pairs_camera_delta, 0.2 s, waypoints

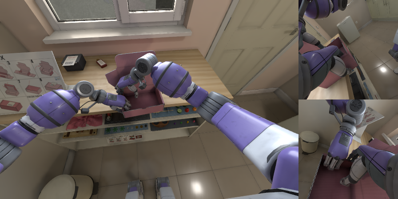R -111 -24 570, 1 58 82, -99 -13 11, 69, tips 15 5 124, 21 89 125, 4 89 123, -12 89 122. L -141 66 585, 14 57 81, -98 17 5, 5, tips 15 -41 123, 20 -62 125, 4 -60 124, -12 -60 122. Base. Head -6 54. Camera 1392, 0 -59 -81

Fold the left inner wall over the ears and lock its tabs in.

R: position x=+4 y=+10 z=+10 rotation rx=-1.1 ry=+1.8 rz=-1.3 grip=-1 thumb thumb_x=+0 thumb_y=+1 thumb_z=+0 index index_x=+0 index_y=-1 index_z=+0 middle middle_x=+0 middle_y=-1 middle_z=+3 ring ring_x=+0 ring_y=+1 ring_z=+0 | L: position x=+0 y=+0 z=+1 rotation rx=-0.1 ry=+0.1 rz=+0.0 grip=-5 thumb thumb_x=+1 thumb_y=-4 thumb_z=-1 index index_x=+1 index_y=+5 index_z=-2 middle middle_x=+0 middle_y=+3 middle_z=-1 ring ring_x=+0 ring_y=+1 ring_z=+0
